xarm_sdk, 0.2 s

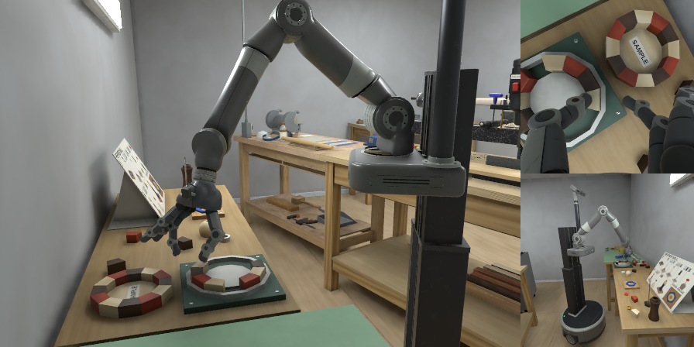R 549 339 957, 12 37 -92, 99 -12 8, 53, tips 0 -39 176, 30 119 162, 0 37 178, -30 122 159. Base. Camera 156 1220 1366, 22 -95 -22, -97 -22 -2
arm.set_servo_cartesian([548.7, 339.2, 957.1, 175.1, -22.4, 84.7])
arm.set_gripper_position(297)
arm.move_thumb(0.0, -39.1, 176.1)
arm.move_index(30.3, 119.5, 161.6)
arm.move_middle(0.0, 37.5, 178.4)
arm.move_ring(-30.3, 122.1, 158.6)
base.move(0.0, 0.0, 0.0)

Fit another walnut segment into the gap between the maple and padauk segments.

arm.set_servo_cartesian([595.7, 339.3, 966.1, 175.2, -24.5, 78.2])
arm.set_gripper_position(301)
arm.move_thumb(0.0, -39.6, 176.1)
arm.move_index(30.3, 124.0, 157.1)
arm.move_middle(0.0, 37.9, 178.3)
arm.move_ring(-30.3, 123.9, 157.5)
base.move(-0.1, 0.0, 0.0)
